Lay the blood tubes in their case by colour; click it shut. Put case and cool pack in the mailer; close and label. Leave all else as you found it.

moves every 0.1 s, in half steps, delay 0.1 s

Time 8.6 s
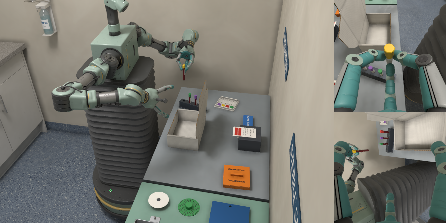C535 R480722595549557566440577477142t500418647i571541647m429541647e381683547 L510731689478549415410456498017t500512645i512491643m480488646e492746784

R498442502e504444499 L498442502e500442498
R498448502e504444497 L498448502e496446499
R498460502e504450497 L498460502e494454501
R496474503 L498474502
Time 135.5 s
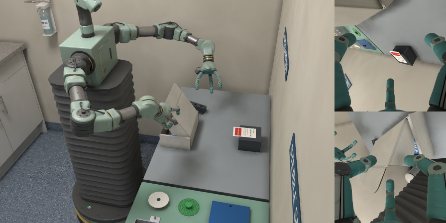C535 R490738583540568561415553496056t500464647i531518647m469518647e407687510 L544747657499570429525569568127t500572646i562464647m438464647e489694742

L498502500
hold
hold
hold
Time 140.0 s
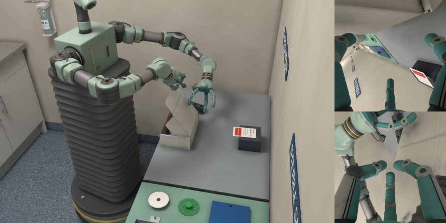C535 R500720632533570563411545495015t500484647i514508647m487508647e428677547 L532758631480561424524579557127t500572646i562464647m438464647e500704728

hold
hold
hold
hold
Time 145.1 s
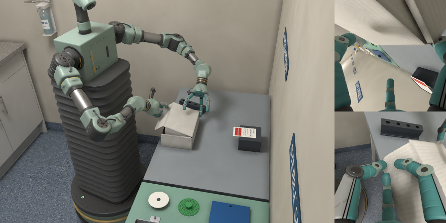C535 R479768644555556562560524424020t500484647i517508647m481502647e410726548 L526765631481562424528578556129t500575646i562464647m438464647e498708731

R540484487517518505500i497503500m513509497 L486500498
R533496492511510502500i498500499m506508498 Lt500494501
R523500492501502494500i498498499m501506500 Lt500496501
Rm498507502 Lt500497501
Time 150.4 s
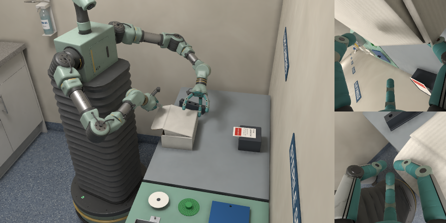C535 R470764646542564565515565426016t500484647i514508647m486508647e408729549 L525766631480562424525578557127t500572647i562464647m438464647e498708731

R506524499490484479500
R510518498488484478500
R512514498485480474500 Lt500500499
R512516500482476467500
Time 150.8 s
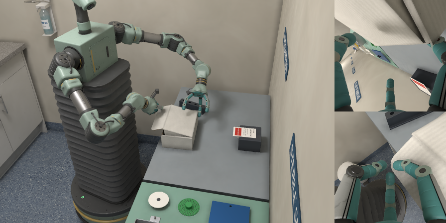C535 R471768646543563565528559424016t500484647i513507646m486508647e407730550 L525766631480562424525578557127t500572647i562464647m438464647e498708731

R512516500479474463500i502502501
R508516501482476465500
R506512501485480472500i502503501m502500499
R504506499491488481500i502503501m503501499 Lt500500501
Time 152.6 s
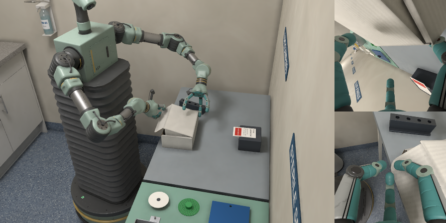C535 R475773646549559565564527428017t500484647i514508646m485508647e409728549 L525766631480562424525578557128t500572647i562464647m438464647e498708731

R526476496i501503502
R523470494496500490500
R519474495499502494500
hold
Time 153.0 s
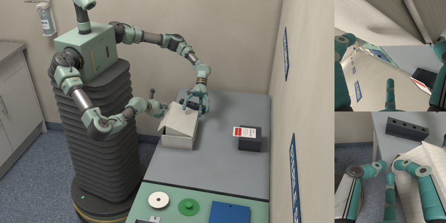C535 R479770645551557564568518429015t500484647i514508647m487507646e410726549 L525766631480562424526578557128t500572647i562464647m438464647e498708731

R506490499
hold
Rm504503499
Ri501504501
Lt500498500
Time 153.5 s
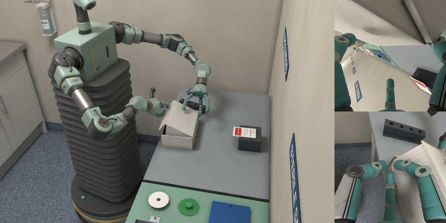C535 R480769645552556564568518429015t500484647i514508647m487508646e411726549 L525766631480562424526578557128t500572646i562464647m438464647e498708731

R506490499505504503500
R511484496510510508500m504503499
R519478495514516512500m503503499
R523476492517520515500i501504500
R524480488517520513500
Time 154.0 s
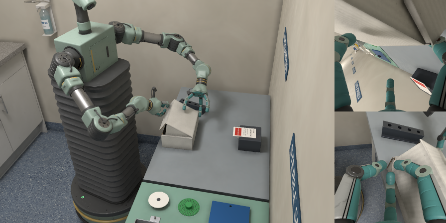C535 R481767645553556564565522427016t500484647i514507647m487509647e411726549 L525766631480562424526578556127t500572646i562464647m438464647e498708731

R525488481516518509500e498502500 Lt500499501
R523496480508510501500
R521500480501502494500i501507502m503499498
R516502485497498492500i502508502m503498498
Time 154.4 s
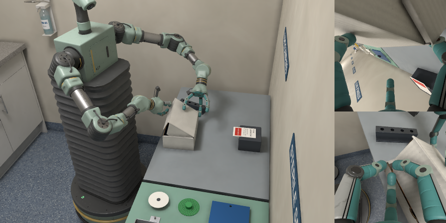C535 R485765643555554564557531424016t500484647i513505645m486511647e410727549 L525765631480561424526578556128t500573647i562464647m438464647e498708731

Ri502510503m504497498
Rm504497498
R506500497i503512503m499498500 Lt500497501i502501500
Ri504511503m497499501 Lt500497500
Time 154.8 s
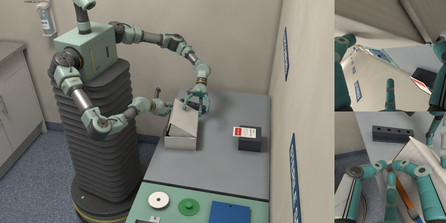C535 R486766642557552564560527424013t500484647i512505646m489509645e410726549 L525765631480562424526578557128t500573647i561463647m438464647e498708731

Ri504512503 Li502502500
Li503502500
Ri504512503
Ri505511502
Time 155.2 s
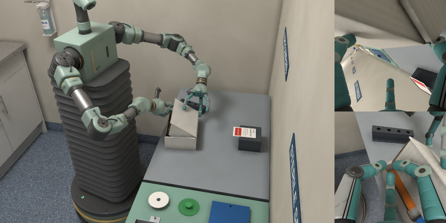C535 R487766642557552564560527424015t500484647i513507647m487508646e411726549 L525765631480561424525579556128t500572646i561463647m438464647e498708731

R501498496i505511502
Ri505511502 Lt500497501i504503499
R501500496498498500500 L494500499500494500500
R503502493495486497500 L498504500501482496500
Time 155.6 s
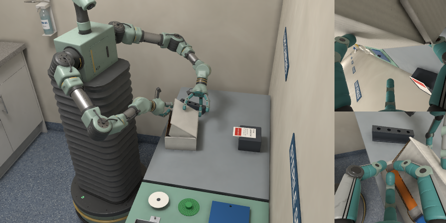C535 R487766642557552564560527424015t500484647i513508647m486508646e411726549 L525765631480561424525579556128t500572646i561463647m438464647e498708731

R505506491493478493500 L498508500498474490500
R505510491490478490500 L496512499498478486500
R503512493490482490500 L492514499497486484500t500498500
R499514496492490491500i506508502 L487518498497494484500
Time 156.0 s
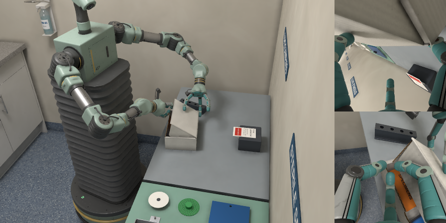C535 R487767641553553567568521430016t500484647i513510647m486508646e414720548 L526766631491561421523578558128t500570647i564462646m438464647e496708735

R498514498495494495500 L487520498499496484500i500505501
R496516501i507507502 L486522498500498486500t500501500i501506501
R496514501500500500500i508506503 L487520498500498486500t500502500i501508502
R496512501 L487520498500500486500
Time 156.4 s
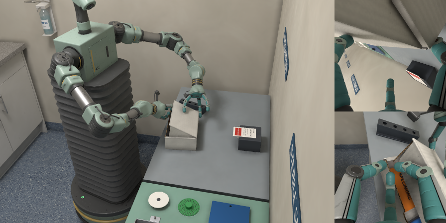C535 R486770641552553567571517432015t500484647i511510646m487508646e414721548 L526767631496560420526577558127t500569647i562460646m438464647e496709737

R496510501503502504500i509505503 L488518500500500488500t500502499i502509501
Rm494501503 L490518500
R500502500i509504503m492501504 L492516499503500493500t500501499
Ri509505503 Lt500501500i506510500
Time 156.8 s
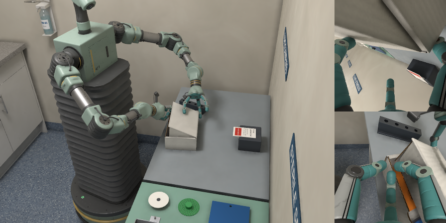C535 R485772641552553567571518431014t500484647i512509646m489507645e412723548 L525768631499559420530577557127t500571646i558459647m438464647e495710737

Ri509505503m499500500 Lt500501500i506511500
Ri509505503m501500499 Li507512500
Ri510505503 Li507513500
hold
Li508514501
R498490502 L492512501503500493500i508515501
R486482502 L490514502502500489500t500500501i509515501
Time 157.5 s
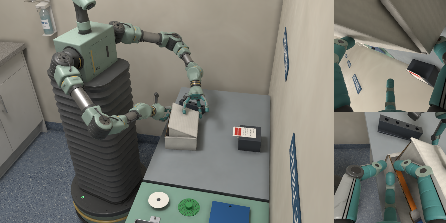C535 R485773641552553567570518431016t500484647i513508647m486508646e412723548 L525769631499560420530577557128t500573646i559459646m438464647e495710737

R476470500 L488516502502500486500i509516500
R474448490 L486516502501502480500i509516499
R479434483i509506502 L486514502500502478500t500499500i509516498
R484430480i501501500 L490508502499502474500t500497500i500502500m502501500
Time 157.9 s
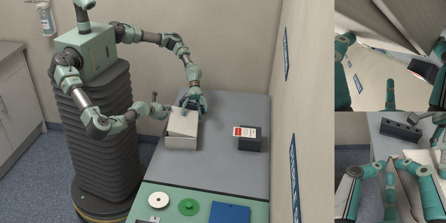C535 R482770641552553567570518431019t500484647i518510648m486508646e410723547 L524770631502560420533575557129t500573647i565468647m438464647e495710738

R489438482i494497498 L492508503499500472500t500493501i491499502m508504502
R492458487i493496498 L492510503497500470500i489499502
Ri494497498 L492512499497500472500t500497501i492501502m504502501
Ri497498499 L491512497496500476500i497503501
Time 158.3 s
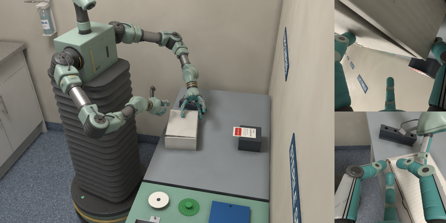C535 R481760638552553567570518431019t500484647i517510648m486508646e409717542 L524771632509558419542571556121t500567648i562463647m443467648e495709739

L493510497499500482500t500501499m498499499
L496506499498500488500t500501499i501503500e496512499
L498498500
R496498501 L505480503i502505500
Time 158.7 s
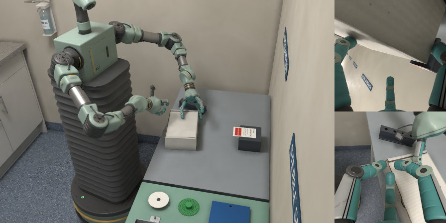C535 R481760638552553567570519431017t500484647i514508647m486508646e409716542 L523772631514556418549568555119t500568647i558461647m443467648e494710740

L509458505t500499500
L516432507t500503500i503504500m496498499e510460510
L516420507t500504499i503500499m495497499e512452510
L513424506e512454508
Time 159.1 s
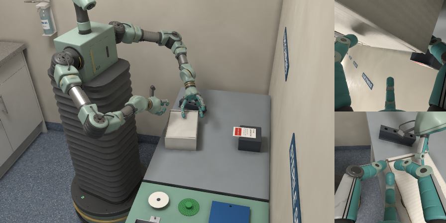C535 R481760637552553567570519431016t500484647i514508647m486508646e409716542 L524768632515556418550567555120t500568647i560465647m442466647e494708742

L509440505t500502500e507464507
L502462502
hold
hold
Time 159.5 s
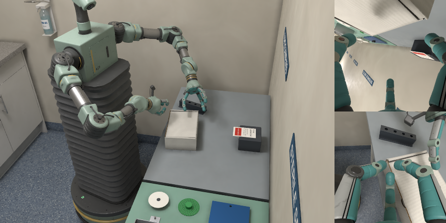C535 R481760638552553567570519431016t500484647i514508647m486508646e409716542 L527759633515555418550567555128t500572647i562464646m438464647e495701744

L496496499
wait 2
R487480486501502506500 L494486501492498501500t500492500i493504500m506503500
R476462468500504512500 L492476503483498505500t500486500i489506500m510506500
R454440437501508516500e468420447 L492462512472494513500i489506500m510506500
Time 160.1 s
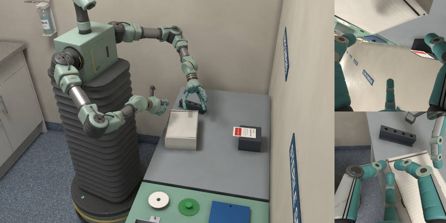C535 R480759637551554567570520431016t500484647i514508647m486508646e409714541 L527757633515554417550568554120t500568647i559466646m441465647e495701745

R436428414501510518500e441402431 L491452518463490519500i489506500m510506500
R421422394501510518500e413392422 L493446528460484525500t500497500i489506500m510506500
R413420385501512516500e391390424 L494442534461480531500t500497500i489506500m510506500
R408420380502512514500e372392431 L499440539461476541500t500495500i489506500m510506500
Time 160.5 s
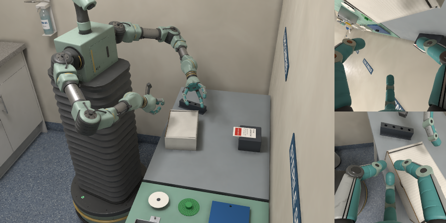C535 R473750626550558565565525428016t500484647i514508647m486508646e402703533 L526752635515542411542579544096t500558647i547473646m452472647e491705750

R406422378502514514500 L505438540462474549500t500492500i489506500m510506500
R406424378504514511500 L513442538461472558500t500491500i490506500m510506500
R404426379504516511500 L520446533464472561500t500491500i490506500m510506500
R404428379504516510500 L529454525466470563500t500489500i492505500m511506500
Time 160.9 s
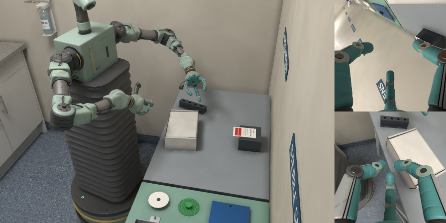C535 R459739607550561562557530424016t500484647i514508647m486508646e381688522 L527743641519528406516594531072t500550647i534480646m463479647e484711758

R400430379504516510500 L535462516469470564500t500488500i496503500m505503500
R400432379503518508500 L539470503473468566500t500488500i497502500m505503500
R398434380505518507500 L543480492475466565500t500498500
R396436380505520505500 L545490478477466565500t500496499i491505498m509505498
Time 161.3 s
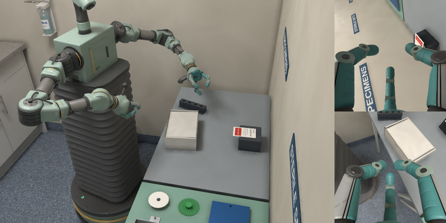C535 R445728588552562558548534419016t500484647i514508647m486508646e353680521 L532736644527519405480597514051t500537647i527484646m472484647e482712760

R394438382507522505500 L547502465477464565500i499500500m501501500
R395442386508522501500 L546516451479462565500t500492498i494503498m506504498
R400448394508524499500 L546528439483460564500t500498500i503498501m497498501
R416458413509522494500 L541542422487456563500t500499500i499501500m501501499
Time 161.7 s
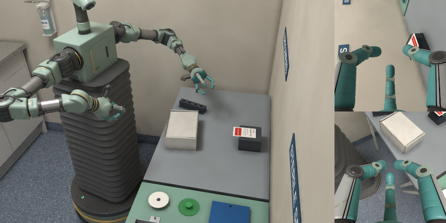C535 R428718567558562553537538415016t500484647i514508647m486508646e320680530 L541737639539519410443582492038t500531645i522487645m478487646e488709752

R436470434507520493500e420516553 L537556408490452561500t500500501i504498501m496498501
R461482460505514495500 L528572394494450558500
R480490481 L523586386497446555500m497498501
L514596380505442552500e523550330
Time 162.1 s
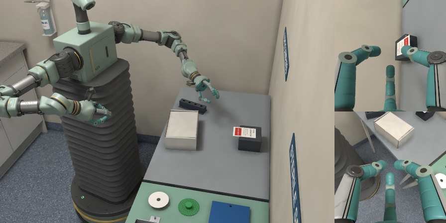C535 R419714557565558549530540414016t500484647i514508647m486508646e311682537 L547744627551526418426562474042t500530646i525486646m475486646e495708739

L510600381512440547500e507562318
L506592395519442539500e491562321
L504576416522448533500
L503552445521460525500
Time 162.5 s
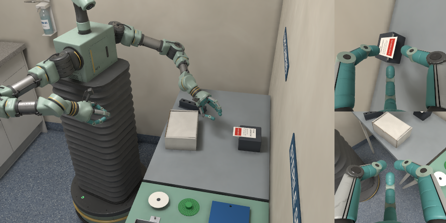C535 R418713556566558549529541413016t500484647i514508647m486508646e309682537 L550759609564544437424544453044t500530646i526485646m474485647e498717713

L502532467517470515500
L504514485512482508500
hold
hold
